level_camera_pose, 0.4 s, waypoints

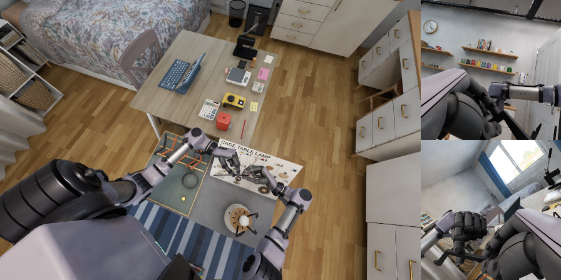R 156 720 131, -98 18 1, -1 -13 99, 0, tips 15 39 124, 21 53 125, 5 53 125, -12 42 56, -28 39 52. L 109 688 133, 43 38 -82, -80 58 -16, 1, tips 14 -35 125, 21 -58 126, 5 -45 63, -12 -43 56, -28 -40 50. Base. Head 44 67. Camera 1008, 0 92 39, 100 0 0
R539680283402518501499487599000t500500500i500500500m500500500r500500500l500500500 L527672283543538418420558484001t500500500i500500500m500500500r500500500l500500500 B500500500 E500500

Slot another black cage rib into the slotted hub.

R539680283402518501498487599000t504526488i499484493m500489494r500501499l500501499 L527672283543538418420558484010t501507500i501494500m500501505r500502504l500501504
